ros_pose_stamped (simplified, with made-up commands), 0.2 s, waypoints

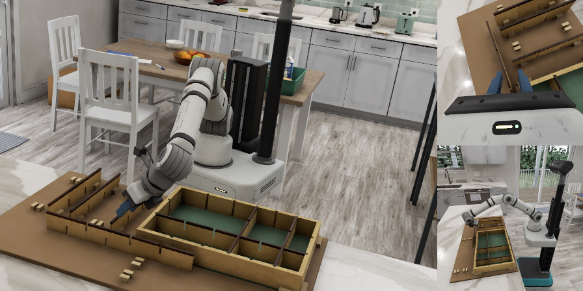R 684 113 133, -2 -61 -79, -100 8 -4, 34. Base. Camera 1666 880 835, -82 -44 -38, -50 86 11
pose: {position: {x: 0.6841, y: 0.1132, z: 0.1330}, orientation: {x: 0.636, y: -0.700, z: 0.235, w: 0.224}}
gripper: {position: 0.0335}
base: {forward: 0.0000, left: 0.0000, turn_left: 0.000}

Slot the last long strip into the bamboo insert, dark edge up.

pose: {position: {x: 0.7018, y: 0.0955, z: 0.1297}, orientation: {x: 0.719, y: -0.606, z: 0.263, w: 0.215}}
